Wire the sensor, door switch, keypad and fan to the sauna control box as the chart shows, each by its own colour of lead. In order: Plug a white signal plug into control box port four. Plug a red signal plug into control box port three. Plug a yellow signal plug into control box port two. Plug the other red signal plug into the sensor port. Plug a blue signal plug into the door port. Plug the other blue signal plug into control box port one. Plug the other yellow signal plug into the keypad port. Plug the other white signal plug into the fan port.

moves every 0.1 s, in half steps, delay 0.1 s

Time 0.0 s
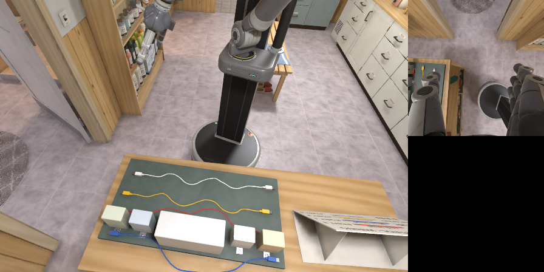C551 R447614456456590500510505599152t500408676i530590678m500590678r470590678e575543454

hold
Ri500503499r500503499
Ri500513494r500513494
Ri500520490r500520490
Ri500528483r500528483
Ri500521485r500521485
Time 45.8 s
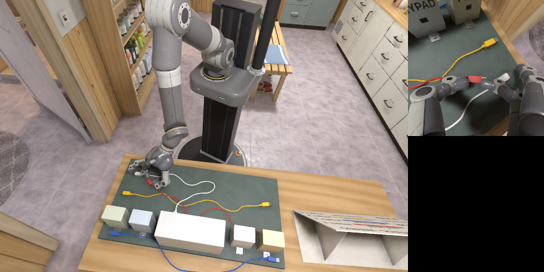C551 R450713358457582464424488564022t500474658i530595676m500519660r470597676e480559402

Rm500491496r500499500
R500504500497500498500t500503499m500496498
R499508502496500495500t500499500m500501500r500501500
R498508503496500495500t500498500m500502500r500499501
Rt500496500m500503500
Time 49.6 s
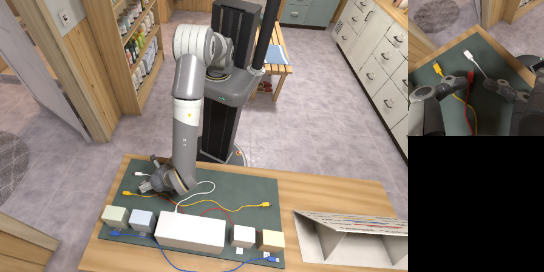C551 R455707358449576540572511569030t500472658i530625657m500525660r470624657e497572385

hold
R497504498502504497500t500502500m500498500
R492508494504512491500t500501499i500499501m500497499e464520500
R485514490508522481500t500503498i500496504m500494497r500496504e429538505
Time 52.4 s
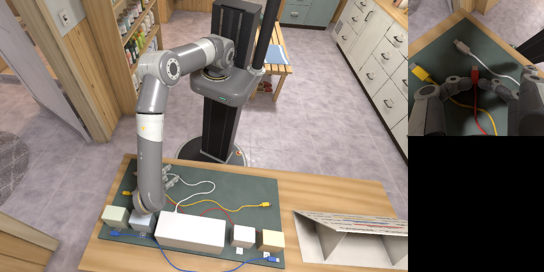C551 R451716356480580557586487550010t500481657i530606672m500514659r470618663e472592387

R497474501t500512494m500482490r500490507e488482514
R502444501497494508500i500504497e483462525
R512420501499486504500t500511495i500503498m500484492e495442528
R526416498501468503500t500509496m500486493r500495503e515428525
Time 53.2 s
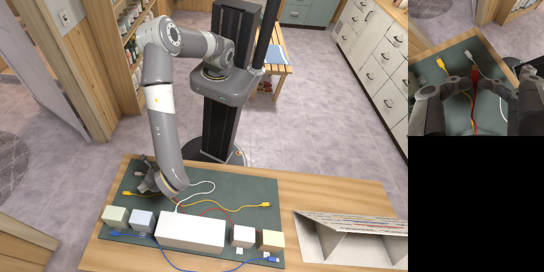C551 R458693354458580544563491577009t500481658i530605673m500514660r470603673e474571396

R551480486502430501500t500512493m500482489e522458520
R549488485502428501500r500498501
R548492482500428500500
R548496482500428500500r500498501
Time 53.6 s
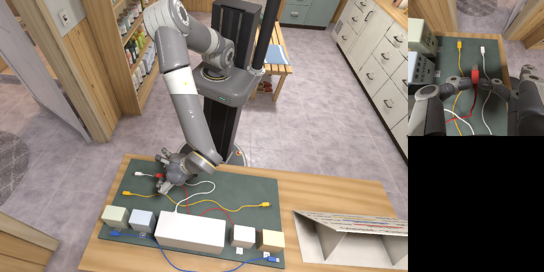C551 R469688351441579516513490599009t500481658i530605672m500514659r470601674e479562400

R546500483500428500500e490482522
R542504481500430500500e478492521
R541508479500432500500e473496522
R538514480501434498500e468504519
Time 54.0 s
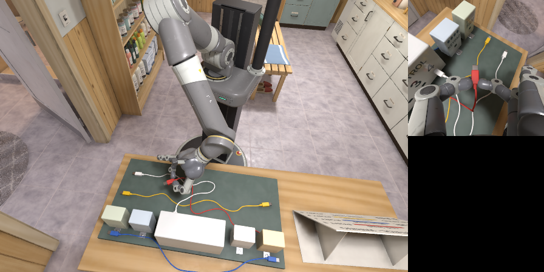C551 R479688346440578483460489591009t500481658i530605672m500514659r470600675e478558404

R535520478501438498500e462512517
R531524475498440499500e457522514
R530532474498442499500e450530512
R529538472499444497500e447540507
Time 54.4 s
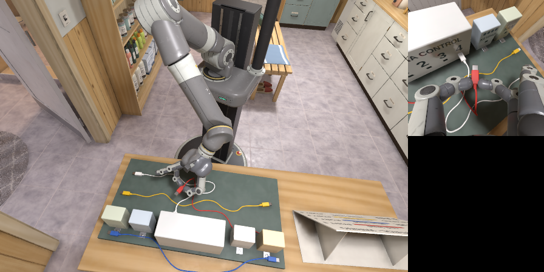C551 R487691341452579461426488566009t500481658i530605672m500514659r470600675e471560407

R527544468499446497500e446550504
R517552458498456499500e453558494
R508556452498468499500e464564485
R501544460501484498500e477550484
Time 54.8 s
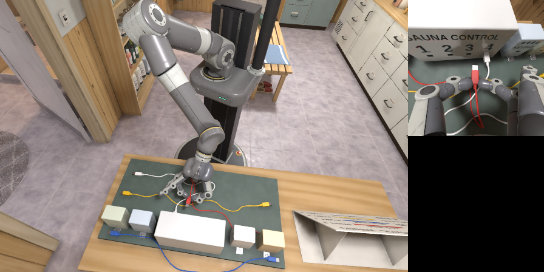C551 R495702332474579444404488526009t500481658i530605672m500514659r470600675e461570407

R496528471e489534488
R493514485498500499500e495518494
Rt500511494m500484491r500499500
Rt500507496m500489495r500498501
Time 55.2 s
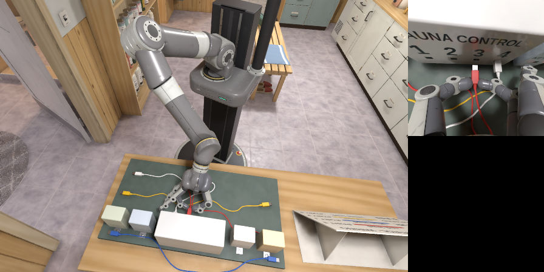C551 R495708325479579442403488519009t500481658i530605672m500514659r470600675e459578404

Rt500505497m500492496
R499500497r500498501
R497498491501500498500r500499500
R494496484502498497500t500506497
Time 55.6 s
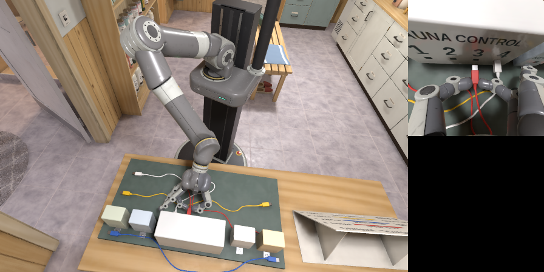C551 R495708325479579442403488519010t500481658i530605672m500514660r470598676e458578404

R494496484r500499500
R496498488r500498501
R498498492
R500498493
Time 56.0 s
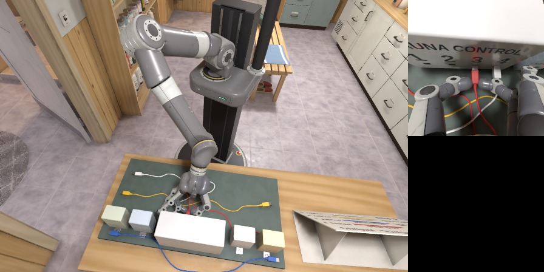C551 R494708322481580443402490518010t500481658i530605672m500514660r470596676e459577404

R498498492t500507497m500489495
R497500491t500508496m500487494
R497500491t500509495m500486492
R498500492t500510495m500484492
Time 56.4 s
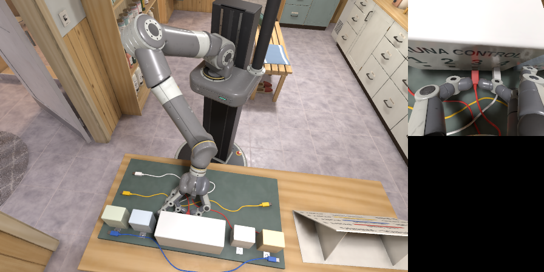C551 R493707321481580443402490518010t500481658i530605672m500514660r470595677e459577404

Rt500511494m500482490
Rt500512494
hold
hold
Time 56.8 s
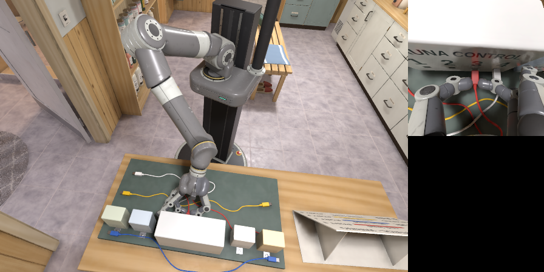C551 R493707321481580443402490518009t500481658i530605672m500514659r470595677e460577404

R497500493t500514492m500479487
R497500491m500478487
R496500488
R496500485
R495500482
R496500481t500514492
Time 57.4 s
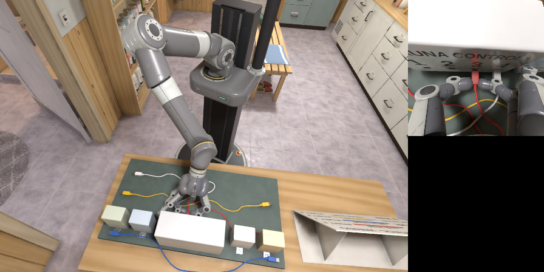C551 R493707320481580443402490518009t500481657i530605672m500514659r470595677e460577404

R495500479
R495500479
hold
R496500485
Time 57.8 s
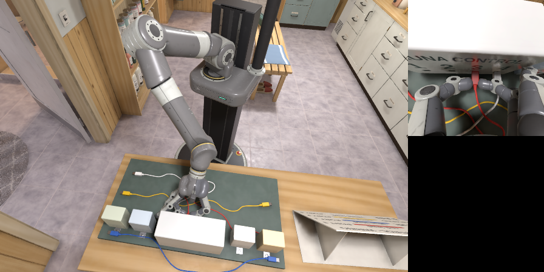C551 R493707319481580443402490518009t500481657i530605672m500514659r470595677e460577403

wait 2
R497500491
R499500494
R500500500500500500500
R501500503
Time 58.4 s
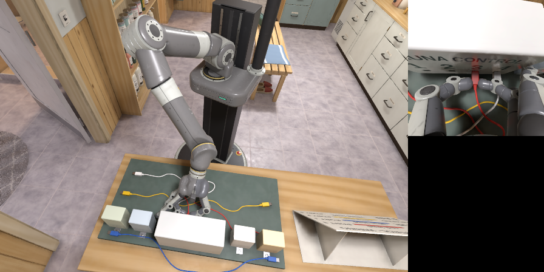C551 R493707319481580443402490518009t500481657i530605672m500514659r470595677e460577403

R501500503
Rt500511494m500482490r500499500
Rt500508496i500501500m500487494r500497501
Rt500507497i500501499m500490495
Rr500499500
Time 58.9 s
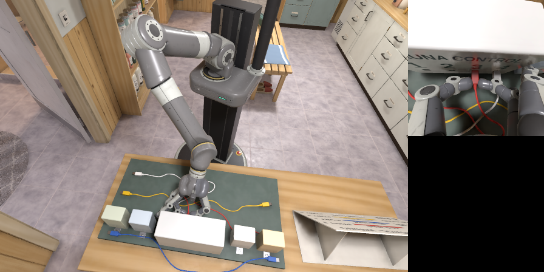C551 R493707319481580443402490518009t500481658i530605672m500514659r470593677e460577403

Ri500499500r500501499
Rt500507496i500497502
Rt500504498i500499501m500494497r500501500
R501500503t500499500i500501499m500499500r500499501
Rt500498500m500501500
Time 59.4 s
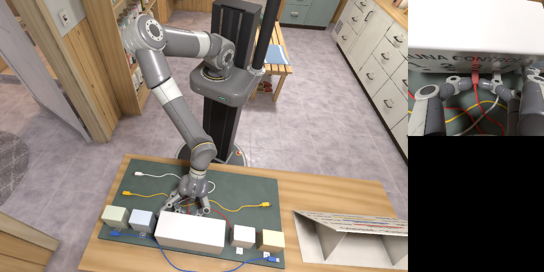C551 R493707319481580443402490518010t500481658i530604672m500514660r470593677e460577403

Rt500497500m500502500
Rt500496499m500503499
Rt500493500i500506496m500509500r500509496
Rt500492500i500512492m500511500r500517491
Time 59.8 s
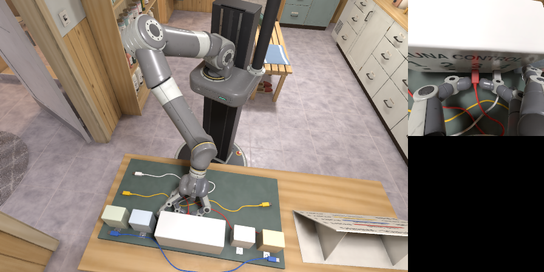C551 R493707320481580443402490518016t500478658i530605671m500517660r470592678e460577403

Rt500494500i500514490m500508500r500517491
Rt500497500i500512491r500516490
Ri500513490m500501500r500516489
Ri500514488r500513490
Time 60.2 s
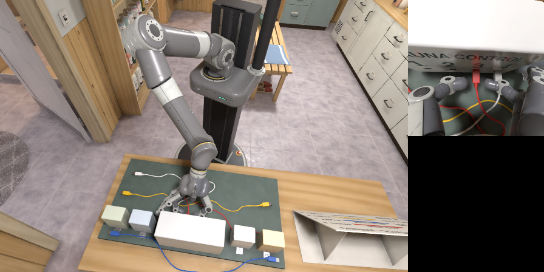C551 R494708320482580443402490518032t500471658i530613666m500527660r470611668e460577403

Ri500508493r500509493
Ri500502498
Ri500499501r500502498
R501500503
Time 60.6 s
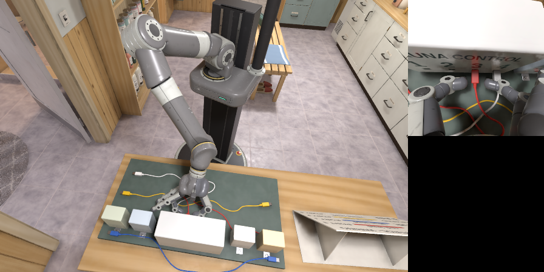C551 R493707320481580443402490518033t500471658i530626655m500527660r470624658e460577403

Rr500502498e492504504
R501492503r500503497
R501480503
R513462506
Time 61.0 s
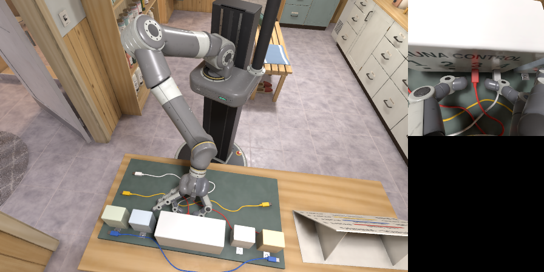C551 R493707320481580443402490518033t500471658i530625657m500527660r470622659e459577404

R535440517
R560428526e542432517
R581426531504496498500e552430516
R599438529508492496500e561436510
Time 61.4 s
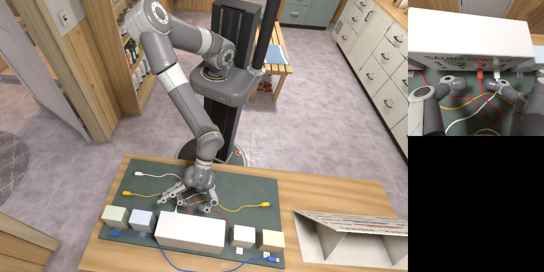C551 R500695324481580442402490518033t500471658i530625657m500527660r470622659e465566407

R617452524511486495500e565450501
R629468520513482495500e563466490
R633482521515482493500e558484479
R632494523515482493500e551500467
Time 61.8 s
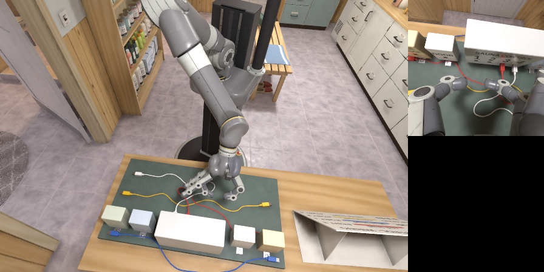C551 R525684329490584447401493508033t500471658i530625657m500527660r470622659e479554408

R632508523516482494500e549514456
R626528521516482494500e547534445
R620550519513484495500e547554435
R604566518511486495500e545566431
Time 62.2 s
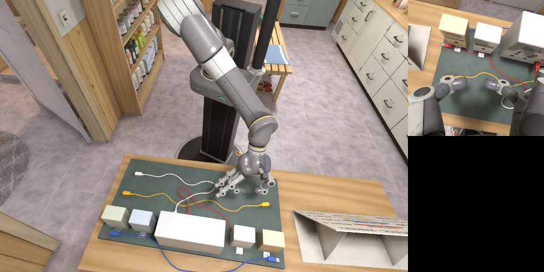C551 R554686334500590456400497495033t500471658i530625657m500527660r470622659e490557398

R585576514509488497500e542570435
R556568510507492497500e531562451
R525552505e513544470
R505530503
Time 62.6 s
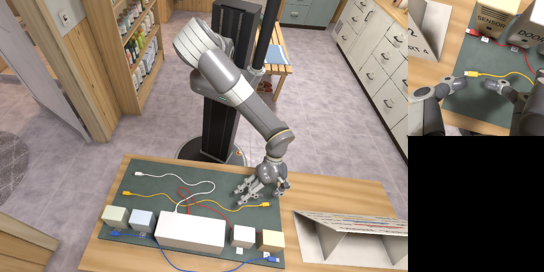C551 R573702337505593463401499486033t500471658i530625657m500527660r470622659e499572385

hold
R500502500
hold
hold
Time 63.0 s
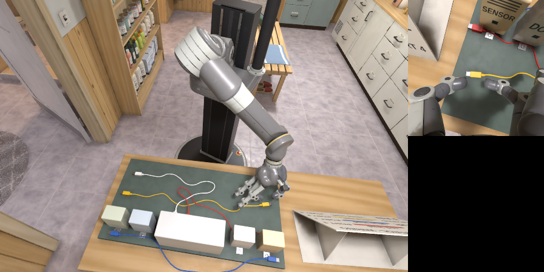C551 R574706338505593463401500486033t500471658i530625657m500527660r470622659e500575383

R499506494
R500516490500502500500
R502530487500504500500
R503538485500506500500
R501532488
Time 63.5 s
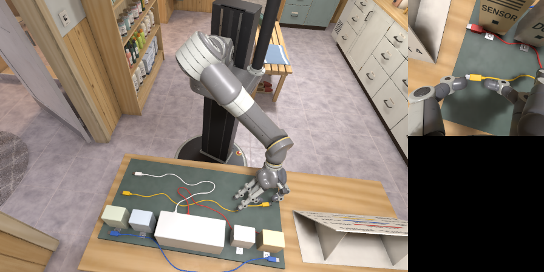C551 R574709336505593463401500487033t500471658i530625657m500527660r470622659e501578381

R501520496
R499510502
hold
hold
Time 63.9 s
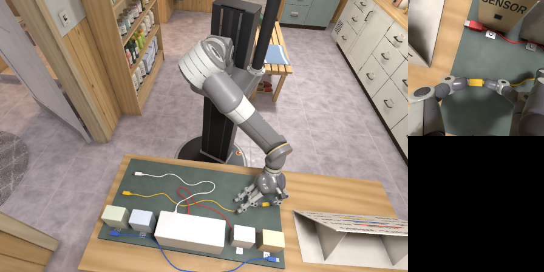C551 R575714334504593463401500489033t500471657i530625657m500527660r470622659e503582379

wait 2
Rt500504501m500495501r500503497
Rm500495500
Rm500495500
Rt500503500m500495500r500503497
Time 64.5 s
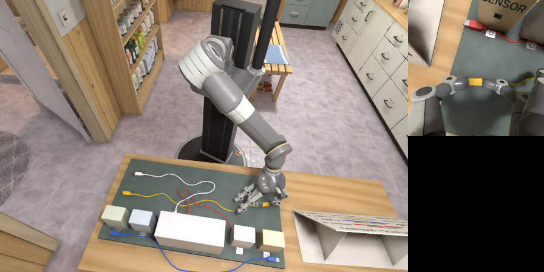C551 R574714334504593463401500489026t500474657i530625657m500523660r470622660e503582379

Rm500495500
Rt500502500m500495500
Rt500500499i500499501m500497499r500503497
Rt500502499i500494505m500494497r500499500
Rt500504497i500493506m500491495r500496504
Rt500504498i500492506r500493505
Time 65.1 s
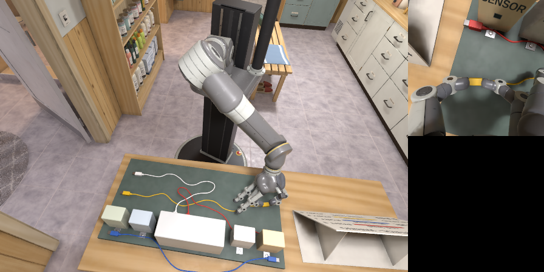C551 R574714334504593463401500489022t500475657i530623658m500521660r470620661e503582379

Rt500506498i500492506m500490496r500492506
Ri500492506
Ri500492505r500492506
Ri500492505
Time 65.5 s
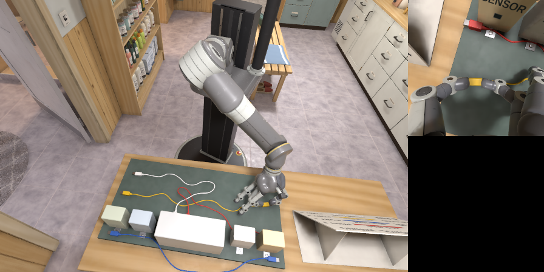C551 R574714334504593463401499489022t500475657i530613666m500521660r470618663e503582379

Ri500492505r500492506
R500494500i500492505
R501480503498498499500i500492504e487488508
R507474522498486503500m500490495r500493505e496482509
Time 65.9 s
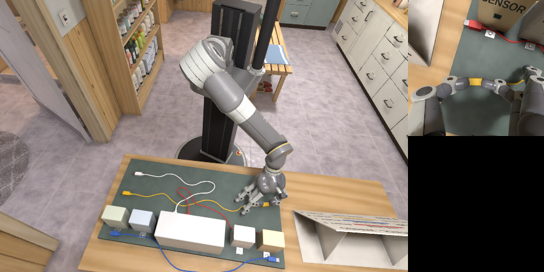C551 R574714334503593463401499489022t500475658i530603672m500520660r470615665e503581379

R517484550497470512500t500505498i500496502m500491496r500496503e514478507
R522502554497470512500t500504498i500496502m500492496e524490500
R512520528500484507500t500505498e516512491
R501524506501496503500t500506497m500491495
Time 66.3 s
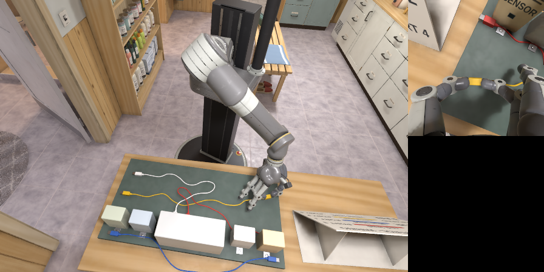C551 R577711343504592461404492473022t500475658i530597676m500520660r470608670e505578380

R498514499t500505498m500492496
Rt500503498m500495497
Rm500494497
Rt500504499m500493497
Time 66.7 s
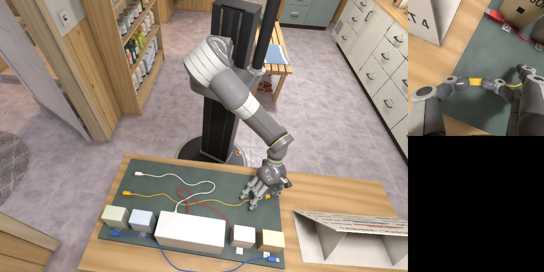C551 R578714343503592461405491471022t500475658i530595676m500520660r470607671e506580379

Rt500502499m500496498
Rt500500501m500499500
R500502500t500498500m500501500
Rt500497500m500503500
